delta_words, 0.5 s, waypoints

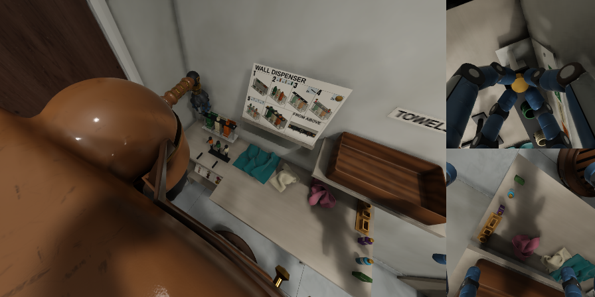R 640 477 -79, 0 100 0, -70 0 71, 195, tips 0 -110 179, 109 0 179, 0 109 179, -109 0 179. L -155 747 919, 10 98 15, 10 -16 98, 23, tips 0 20 178, 21 -1 178, -2 -22 178, -21 1 178. Base. Head 45 53. Camera 946, 0 80 60, 100 0 0

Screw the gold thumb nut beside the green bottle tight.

R right 1 L right 0 tipnear 3 ccw 29 tipright 5 open 11t500507500i506501500m502496500r494499500 B500500500
